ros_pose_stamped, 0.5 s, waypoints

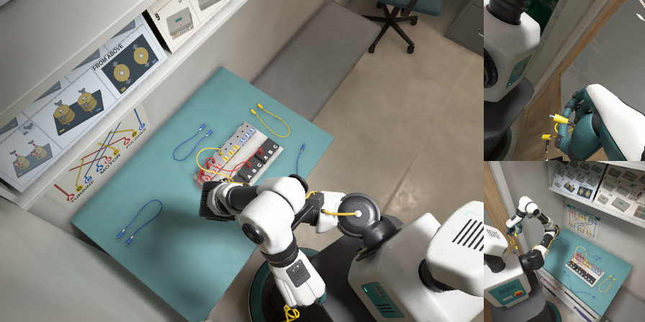R 224 -132 525, -5 13 -99, -4 99 13, 2, tips 18 34 107, 19 57 109, 7 44 64, -10 42 57, -22 41 52. Base. Camera 390 -174 1272, -26 -31 -91, -84 55 5
pose: {position: {x: 0.2240, y: -0.1315, z: 0.5248}, orientation: {x: 0.022, y: -0.997, z: -0.065, w: 0.024}}
gripper: {position: 0.0018}
thumb: {thumb_x: 0.0176, thumb_y: 0.0338, thumb_z: 0.1066}
index: {index_x: 0.0190, index_y: 0.0567, index_z: 0.1085}
middle: {middle_x: 0.0067, middle_y: 0.0445, middle_z: 0.0642}
ring: {ring_x: -0.0096, ring_y: 0.0425, ring_z: 0.0569}
little: {little_x: -0.0217, little_y: 0.0410, little_z: 0.0517}
base: {forward: 0.0000, left: 0.0000, turn_left: 0.000}

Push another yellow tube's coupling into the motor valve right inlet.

pose: {position: {x: 0.2234, y: -0.1288, z: 0.5248}, orientation: {x: 0.022, y: -0.997, z: -0.066, w: 0.024}}
gripper: {position: 0.0000}
thumb: {thumb_x: 0.0181, thumb_y: 0.0377, thumb_z: 0.1047}
index: {index_x: 0.0197, index_y: 0.0520, index_z: 0.1059}
middle: {middle_x: 0.0067, middle_y: 0.0441, middle_z: 0.0654}
ring: {ring_x: -0.0097, ring_y: 0.0421, ring_z: 0.0579}
little: {little_x: -0.0209, little_y: 0.0409, little_z: 0.0520}
base: {forward: -0.0004, left: 0.0001, turn_left: 0.000}
